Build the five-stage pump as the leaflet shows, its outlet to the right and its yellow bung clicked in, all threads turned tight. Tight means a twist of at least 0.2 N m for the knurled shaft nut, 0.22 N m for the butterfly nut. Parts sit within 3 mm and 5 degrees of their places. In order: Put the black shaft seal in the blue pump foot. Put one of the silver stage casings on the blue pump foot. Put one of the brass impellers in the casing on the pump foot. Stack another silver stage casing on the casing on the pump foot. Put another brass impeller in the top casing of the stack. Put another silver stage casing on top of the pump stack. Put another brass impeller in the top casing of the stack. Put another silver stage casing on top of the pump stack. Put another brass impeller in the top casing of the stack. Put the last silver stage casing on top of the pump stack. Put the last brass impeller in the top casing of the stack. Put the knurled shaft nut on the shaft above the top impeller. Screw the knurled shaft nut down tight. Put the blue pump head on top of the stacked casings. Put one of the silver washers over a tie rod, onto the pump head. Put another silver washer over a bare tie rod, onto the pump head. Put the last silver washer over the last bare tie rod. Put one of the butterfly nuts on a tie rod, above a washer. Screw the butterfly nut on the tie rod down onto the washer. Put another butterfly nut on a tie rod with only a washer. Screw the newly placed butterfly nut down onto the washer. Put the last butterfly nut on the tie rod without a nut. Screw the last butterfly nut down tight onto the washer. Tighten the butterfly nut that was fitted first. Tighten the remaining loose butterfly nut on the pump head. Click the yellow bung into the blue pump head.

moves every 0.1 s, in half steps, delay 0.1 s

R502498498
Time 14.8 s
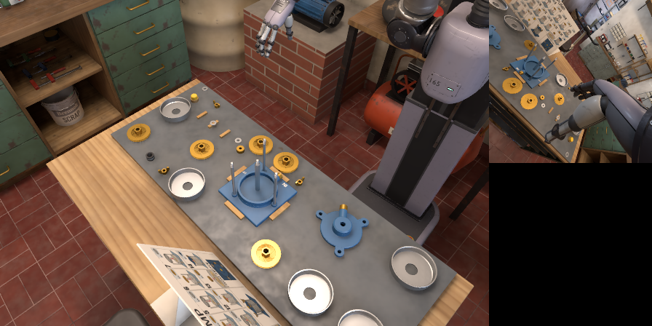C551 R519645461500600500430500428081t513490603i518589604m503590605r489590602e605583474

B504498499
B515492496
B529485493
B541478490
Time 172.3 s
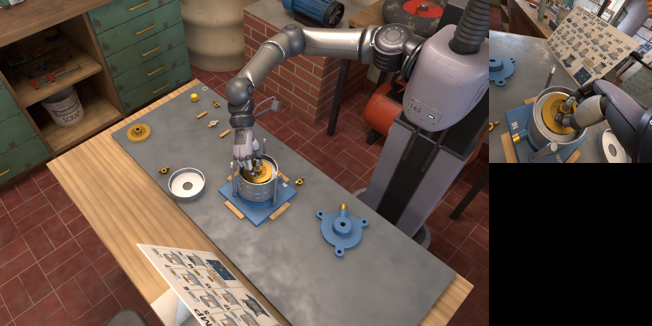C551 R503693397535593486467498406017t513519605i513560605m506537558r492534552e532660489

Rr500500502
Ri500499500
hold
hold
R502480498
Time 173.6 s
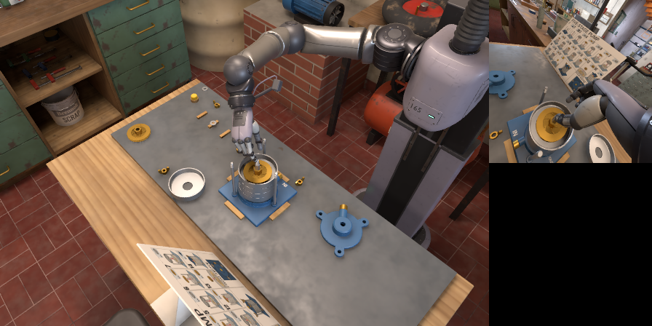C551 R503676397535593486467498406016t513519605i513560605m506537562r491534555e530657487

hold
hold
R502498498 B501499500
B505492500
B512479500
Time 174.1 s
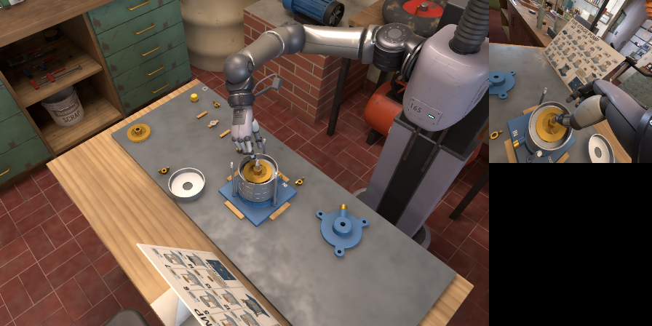C551 R503676397535593486467498406016t513519605i513560605m506537562r491534555e530657487

B520466499
B525458499
B525458499
B521465499
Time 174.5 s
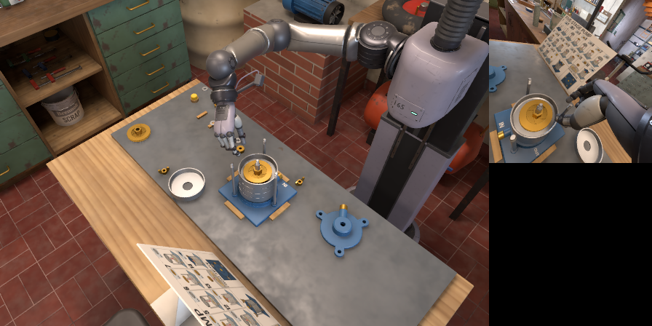C551 R486676402535593485467498406016t513519605i513560605m506537562r491534555e512657493

B513478499
hold
hold
hold
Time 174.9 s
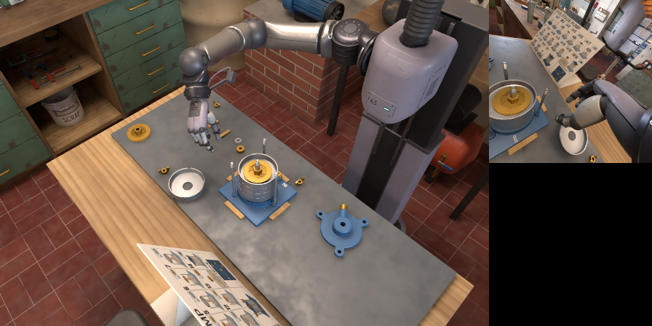C551 R477676405535592485467498406016t513519605i513560605m506537562r491534555e505656495

hold
hold
hold
hold
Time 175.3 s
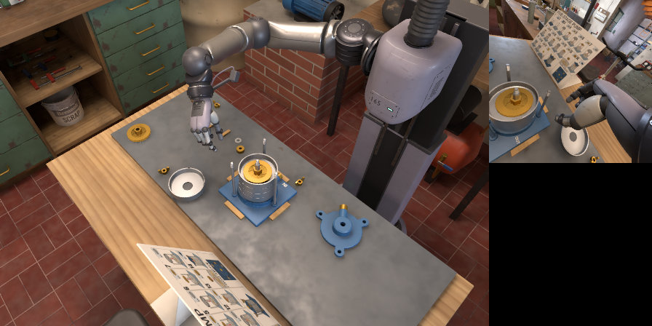C551 R478676405535593485467498406016t513519605i513560605m506537562r491534555e506657495

hold
Ri500501501m500500501
Rt500495501i500507502m499501506r500499503
Rt500485501i500516501m499506524r500498516
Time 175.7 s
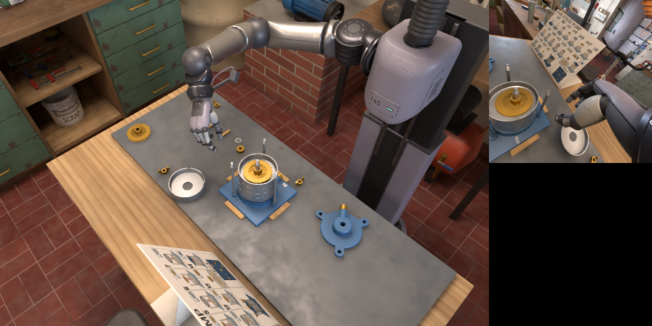C551 R478676405535593485467498406017t513519605i513560605m506537562r491534555e506657495

Rt500476500i504523499m497529539r498516539
Rt500476497i504521497m499548535r498544543
Rt500484497i503514498m500547519r498556528
Ri502506498m500525503r500536510
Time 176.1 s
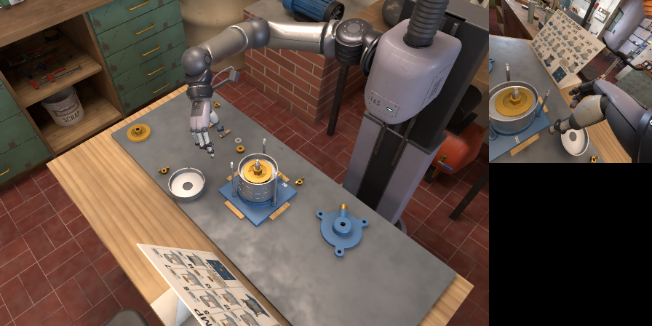C551 R478676405535593485467498406072t513494605i516585605m504571605r489559600e506657495

Rm500511499r500517499
Rr500508499
hold
Rt500502501i500501500m500498501r500502499
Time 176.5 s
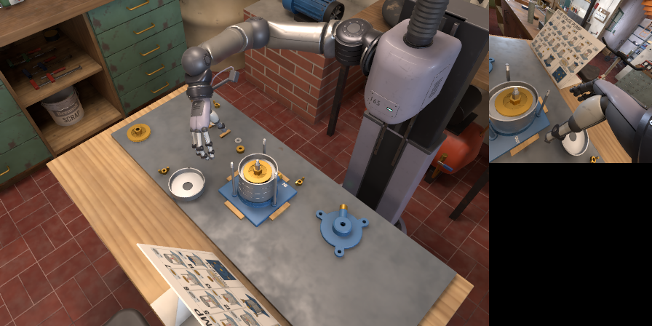C551 R478676405535593485467498406081t513490603i517586605m504589605r489586603e506657495

R496510506496500506500t500513501i500493500m500489500r500490499
R486528516492502514500t500516501i500490500m500488500r500489500
R474552528486504524500t500511501i500490500m500489500r500488500
R466572538482504534500t500505500i500491499m500488500r500488500
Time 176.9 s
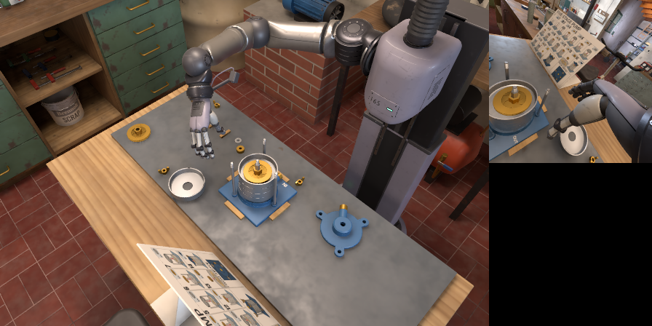C551 R477678406531594483467494406064t512501605i517577606m504579605r489580602e507657498

R460582544478506540500t500504499i500490500m500488500r500488500
R460588546474506542500t500501498i500489500m500488500r500488500
R458590546474506542500t500507499i500488500m500488500r500488500
R458592548474504542500t500509500i500492500m500495500r500495500
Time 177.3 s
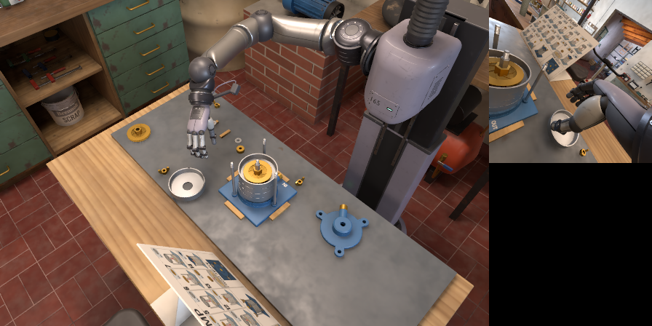C551 R470689411514595473467478408048t512506605i517567606m504566605r489567602e511658506

R460584544476506540500t500511500i500494500m500495500r500495500
R464574540480506534500t500511500m500496500r500496500
R472554530486506526500t500502499i500496499m500497499
R482532518492504516500t501505499i500495499m500496499
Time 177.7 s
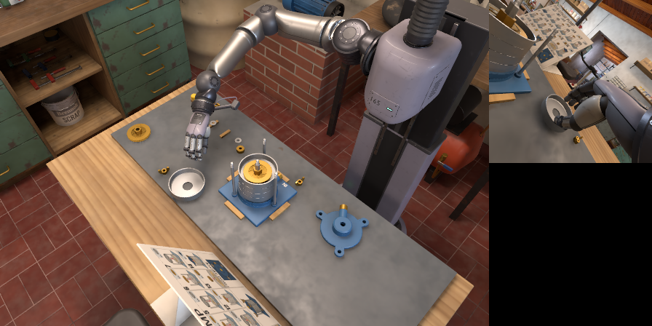C551 R464703418493591460471459413028t513517605i517558606m504558605r489559602e516658513

Rt500502500i500499500m500499500
Rt500506499i500498500m500499500
Rt500502500i500502500m500501500
Rm500501500
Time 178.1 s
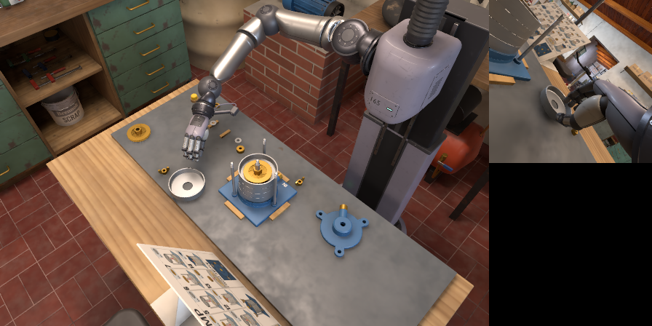C551 R461707420486589456473454415021t513521604i517555605m504556605r489557602e516658514

hold
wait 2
R498514484
R494526472
R492538468
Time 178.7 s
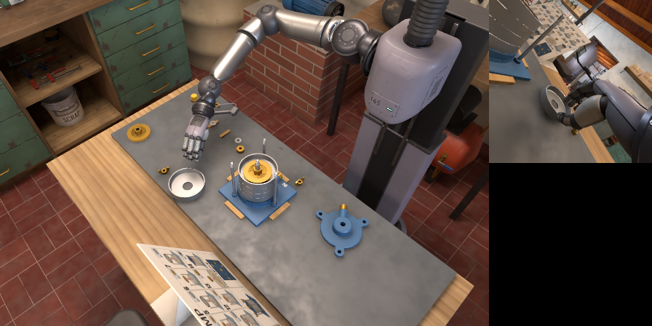C551 R461707420486589457473454415021t513522604i517556605m504557605r489557602e516659514

R492540472
R496538482
R500536490
R502526496
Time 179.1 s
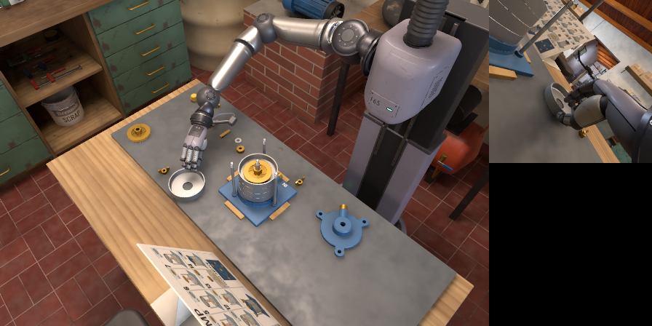C551 R459714415486589456473454415021t513522604i517556605m504557605r489557602e514663509

hold
hold
hold
hold
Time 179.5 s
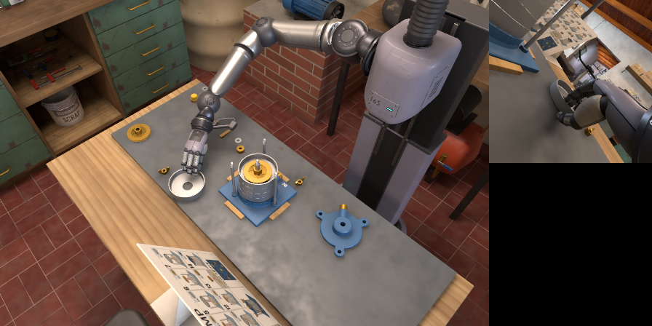C551 R459717415486589456473454415021t513523604i517556605m504557605r489557602e514665508

hold
Rt500499501e502508500
hold
R500500498
hold
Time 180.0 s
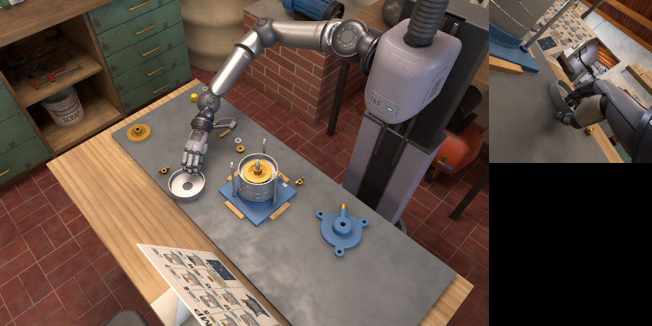C551 R459717415486589457473454415021t513523605i517556605m504557605r489557602e514666509

Rt499498500
Rt499498500
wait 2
Rt499504500i500496500m500496500r500495500
hold
Rt500505500m500496500r500495500
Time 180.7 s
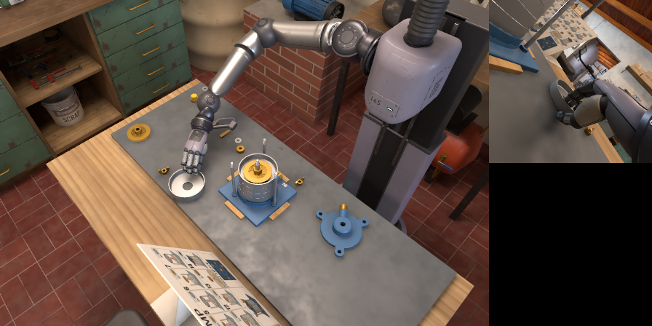C551 R459717415486589457473454415018t513524605i517554605m504555605r489554602e514666509

Rt500504500i500496500m500496500r500494500
Rt500504500m500496500r500495500
Rt500504500i500496500m500496500r500494500
Rt500504500i500496500m500496500r500499499
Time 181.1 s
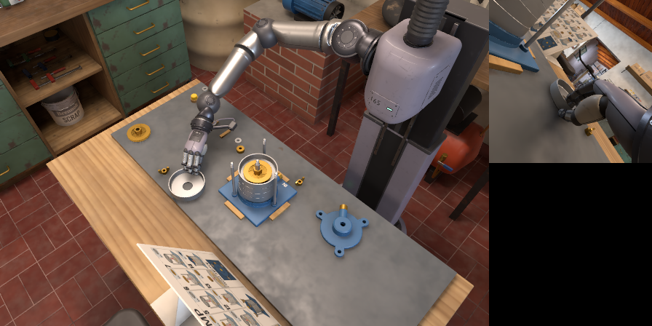C551 R459717415486589457473454415008t513529605i517550605m504550605r489549603e514666508

Rt500505500i500496500m500496500r500500499
Rt500500499i500496500m500496500
Rt500499500i501500500m500495500
R502498498t500503499i500499499m499500500
Rt502518494i499492497m500498498r501498499
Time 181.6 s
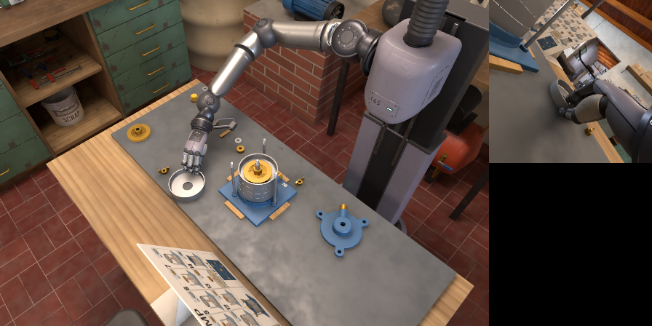C551 R459717415486589457473454415003t513530605i518547606m504545606r489549602e514666508

Rt504531485i499484493m500494496r501496499
Rt505537477i499479489m501490494r501494498
Rt505534479
Ri495478488r500493497
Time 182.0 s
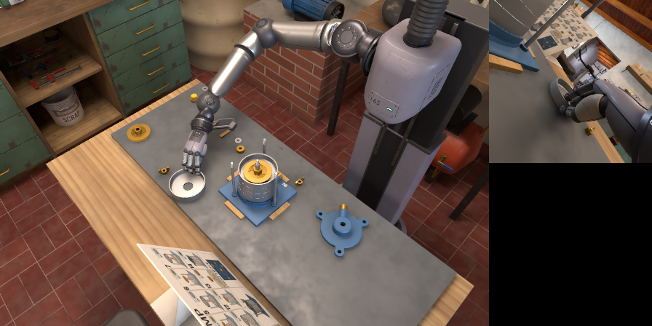C551 R459717415486589457473455415000t514536604i518547605m504545605r490549602e514666508

R502496498500500500500t503532480m500490494
R502496500
hold
hold
hold
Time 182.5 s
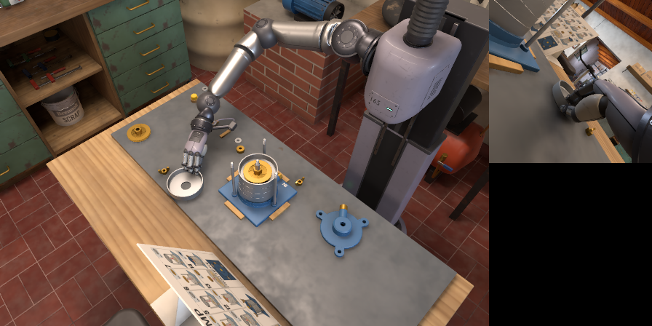C551 R459717415487589457473455415000t515536603i517547605m503544604r489546601e514666508

hold
R502492500
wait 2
Rt501532480i499477487r501497499
hold
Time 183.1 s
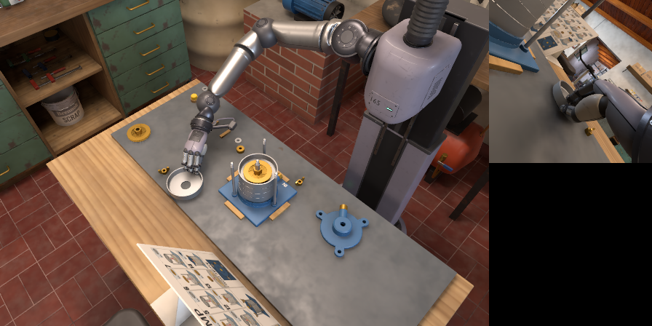C551 R459717415487589457473455415000t515536603i517547605m503544604r489546601e514666508

hold
R504480500
R504460500500498500500
R504432498500488500500
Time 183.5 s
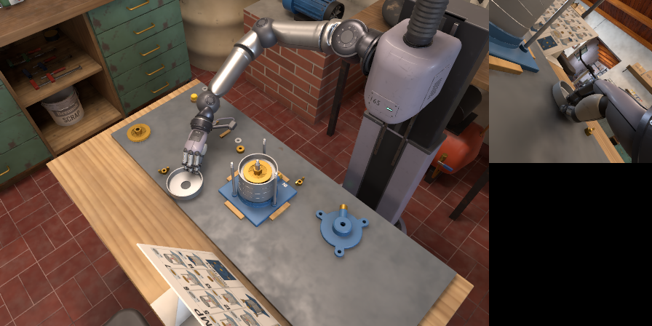C551 R459717415487589457473455415000t515536603i517547605m503544604r490546601e514665509

R504410498500476502500
R510386498498464502500t500531481i499476487
R516370498498458502500
R528364496498452500500
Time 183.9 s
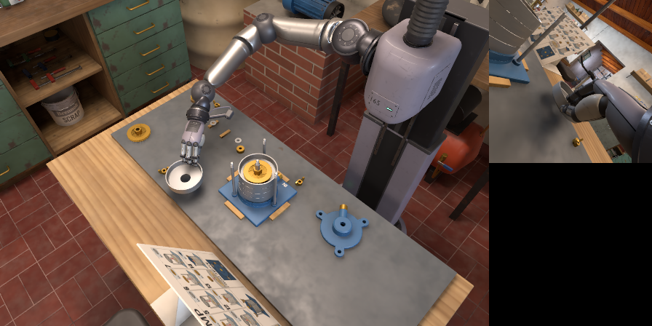C551 R460705415491590456481455412000t515536603i517547605m503544604r490546602e513662509

R540366492498450500500
R558376490498448500500
R574384488498448500500
R594400486500448500500
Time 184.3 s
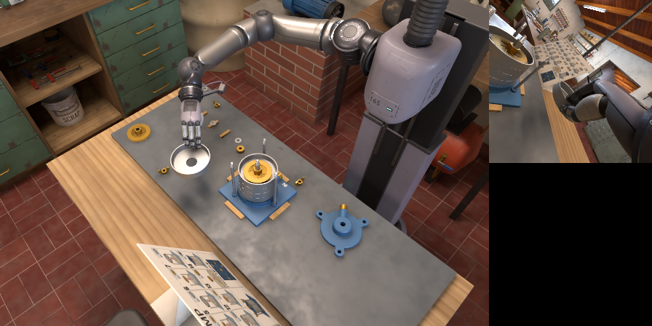C551 R465685414503589455505455411000t515536603i517547605m503544604r490546602e512658507

R608414482500448500500
R616434480498450500500
R616454480498450500500
R606482482498450500500t499531481r500496498
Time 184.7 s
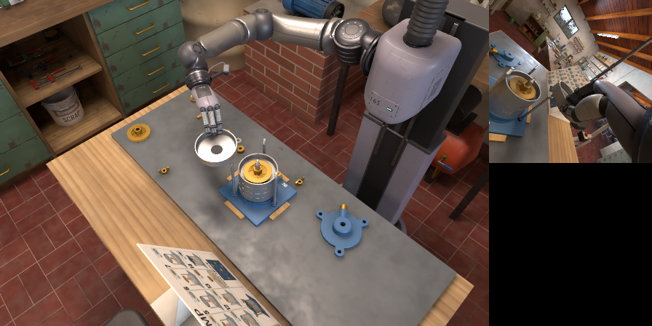C551 R480671411515589458529455415000t515536603i517547605m503544604r490546602e510656505

R592508486498450500500
R564534490498454498500
R542548492500462498500
R520540496500476498500
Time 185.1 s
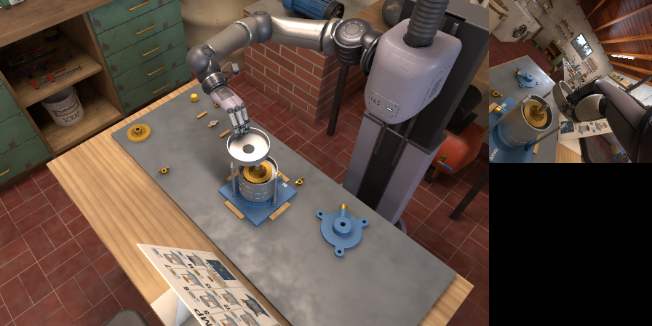C551 R496672409526589463552455428000t514536603i517547605m503544604r490546601e508658501

hold
hold
R504498500498498500500t498531481
hold
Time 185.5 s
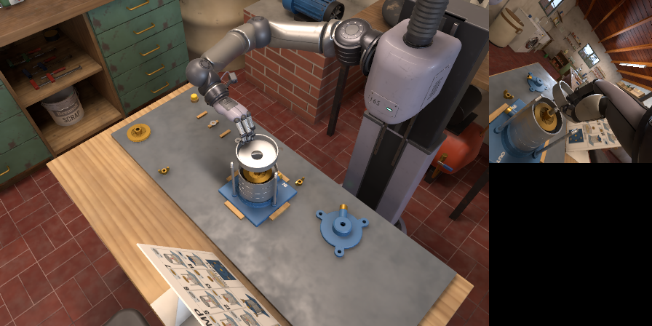C551 R498676409530589466558455432000t514536603i517547605m503544604r490546601e508659499

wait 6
R504498500
Rt498530482i499475486
hold
R502498498
hold
hold
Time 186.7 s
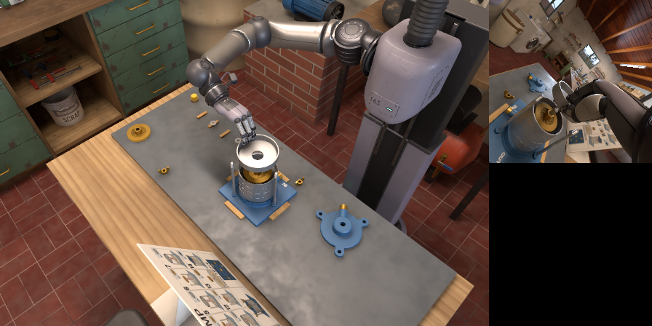C551 R498676409530589466558455432000t514536604i517547605m503544604r489546601e508659499

hold
R502514502496500504500
R500534504496500506500
R500550504t497530482
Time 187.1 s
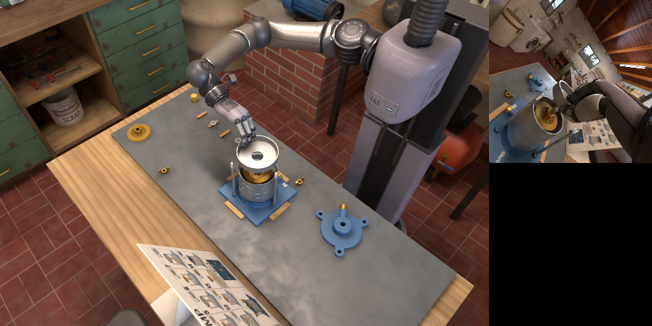C551 R498677409529589465558455432000t514536603i517547605m503544604r489546601e508659499

R500556502
R502550500
R502540500
R502526500
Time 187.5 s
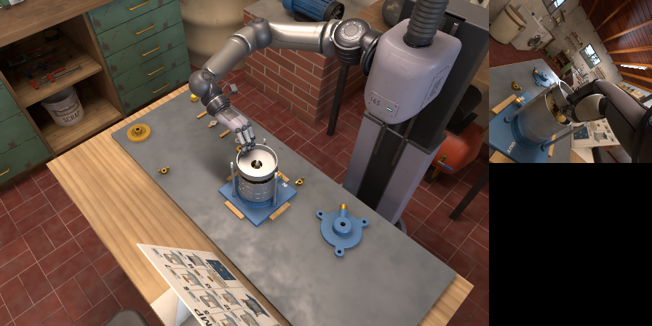C551 R498686409527589465559455433000t513536604i517547605m503544604r489546601e508661500

R502514500
R504506498498500500500
R506502498496500500500
R504504498494500496500
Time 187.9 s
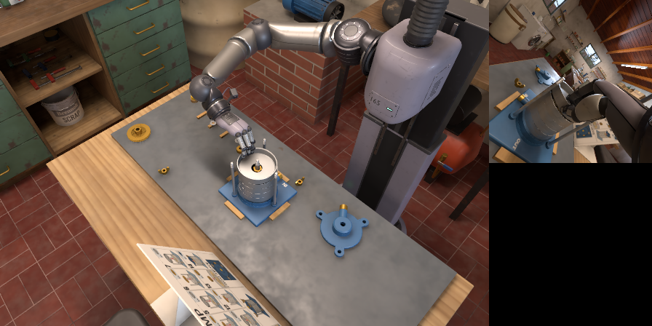C551 R498689409527589465559455433000t513536604i517547605m503544604r489547601e509662500

R502508500492500494500
R500506500492500494500
R500504498
R500500498
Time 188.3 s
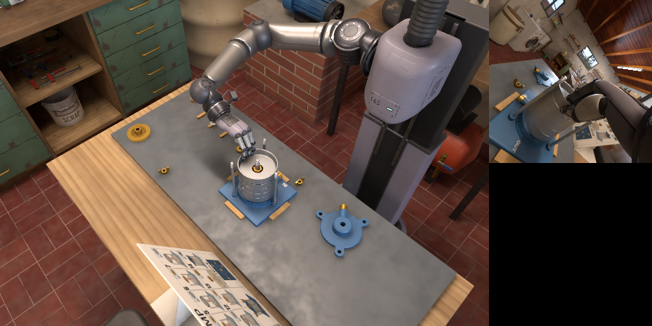C551 R498690409530587461558451435000t513536604i517547605m503544604r489547602e509662501

hold
hold
R500500498t498523488i499481490m501493496r500497499
Rt498508497i500493498m500497499r500499500
Rt500499500i500501500m500501500r500501500
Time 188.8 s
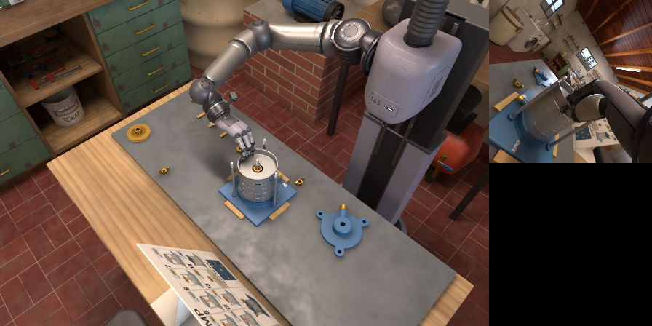C551 R498691409530587461558451435000t513536604i518547605m504544604r489547602e509663500

Rt500498500i499502500m499502500r500502500
Rt499497500i499503500m500503500r500503499
Rt499496500i500503500m500504500r500504499
R504500498502500500500t499492500i500506500m500506500r500506500
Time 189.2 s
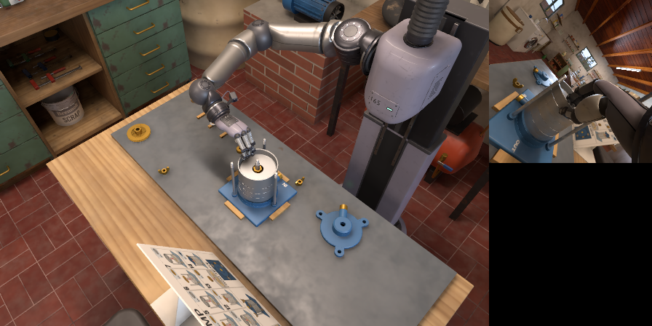C551 R497691408530587461558451435005t513532604i517551606m503548605r489551601e509663500

Ri501503499r500504501
Rr500501501
R502498500
Rm500501500
Ri500500501
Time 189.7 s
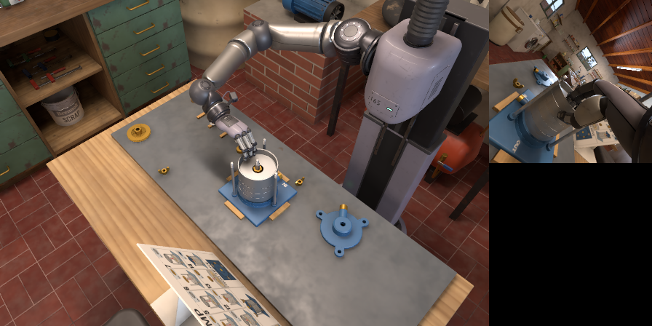C551 R498691408530587461558451435016t513525604i518554605m503553605r489554602e509663500

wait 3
Re498484502
Re496478500
Re496468502
Re496468500
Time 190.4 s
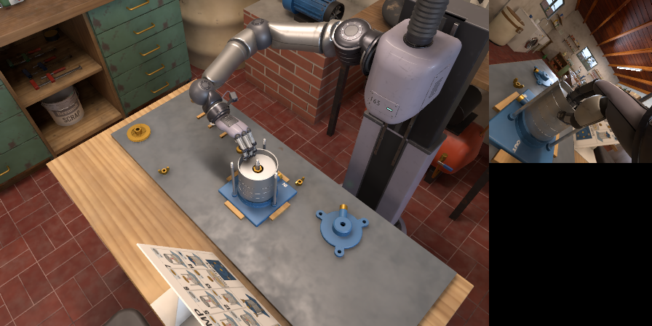C551 R498691409530587461558451435016t513525604i518554606m503553605r489554602e509661500

Re496466500
Re498466502
Re496468498
Re496470498
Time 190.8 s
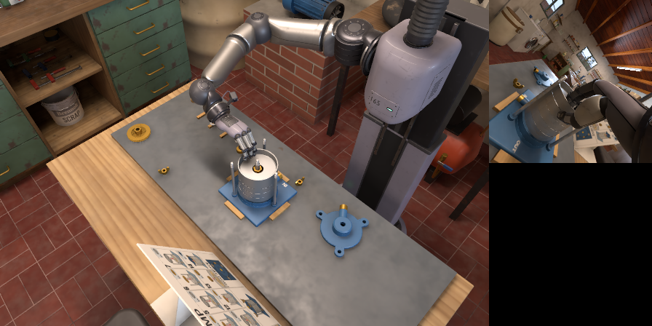C551 R498691408530587461558451435016t513525604i518554606m503553605r489554602e508655500

hold
Re498482500
hold
hold
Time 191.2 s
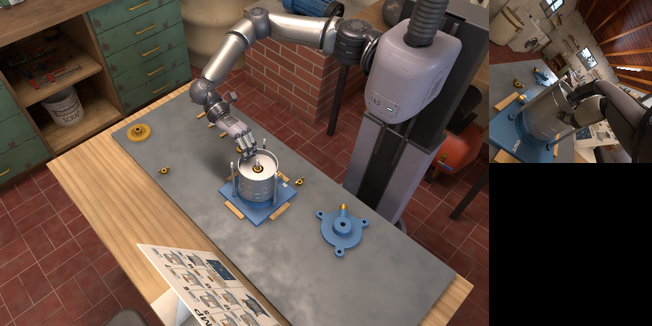C551 R498691409530587461558451435016t513525604i518554606m503553605r489554602e508652500

hold
hold
hold
R502484498
R502472498
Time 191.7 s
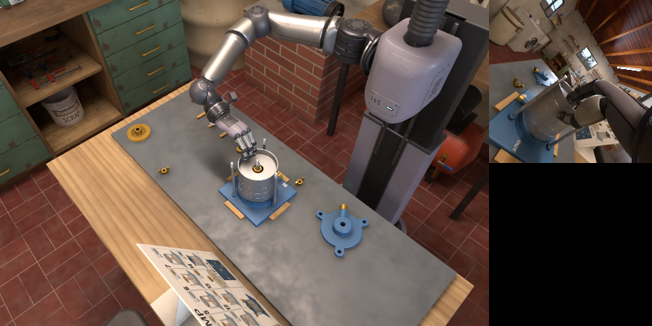C551 R498691409530587461558451435016t513525604i518554606m503553605r489554602e508651500

R502460500
R502460500
R502470500
hold
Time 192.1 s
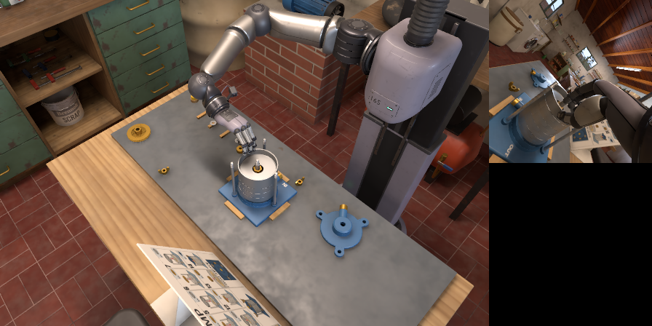C551 R498685409530587461558451435016t513525604i518554606m503553605r489554602e508650500

hold
hold
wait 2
Rt500496501i500505501m500497499r500500499
Rt499486503i498517502m501488488r501491494
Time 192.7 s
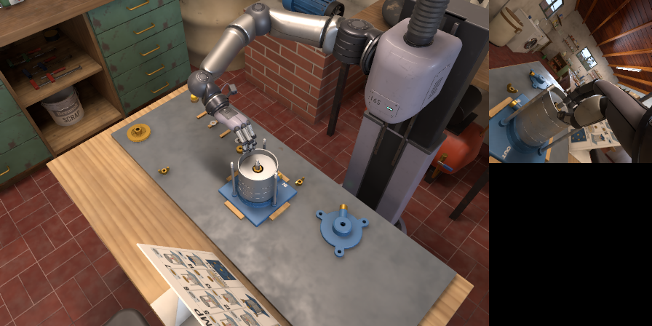C551 R498684409530587461558451435016t513525604i518554606m503553605r489554602e508649500

Rt500474501i497528500m501483473r502481479
Rt500470498i495529497m501489466r502480462
Rt501477497m501495471r501490463
Rm501500485r500499476
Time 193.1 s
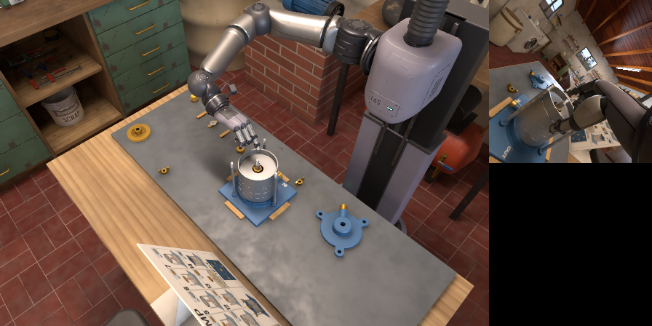C551 R498684409530587461558451435050t512498605i514584606m504537573r491532572e508649500

Rm501500493
Rr500501496
R500498500500502500500t499503501i500496501
R486502510502514500500t499512501i500488501
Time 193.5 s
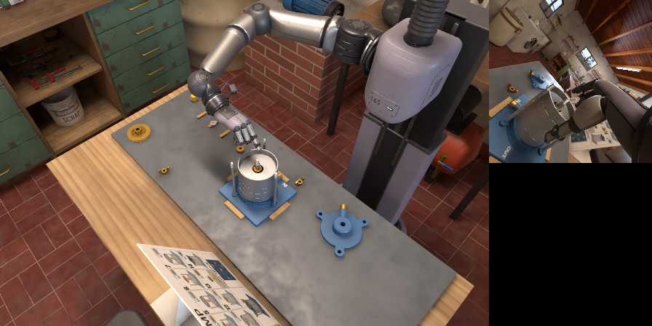C551 R498684409530587461558451435061t513489603i512588604m505537562r491534556e508649500

R470508520506530500500t500516501i500489501
R446514536512548498500i500488500
R430518546516562498500t500510500i500488500
R416522554518574496500t500513500i500488500
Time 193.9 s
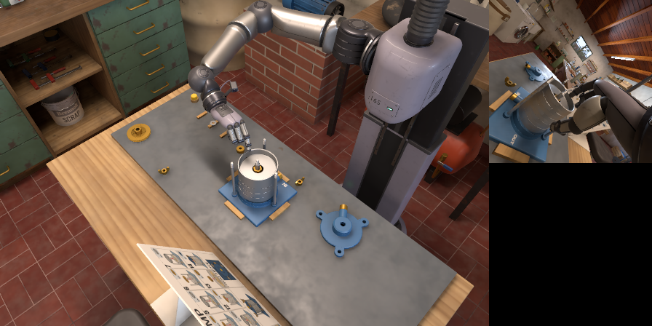C551 R492686412524589460546453424038t513505605i513574605m505537562r491534555e510650504

R412524558518578494500t500503500i500498500
R408524558518582490500t501512499i501491499m500500499r500500499
R406524560516582488500t500500499i500496500m500499500r501500500
R404524558516582486500t500503500i500495500
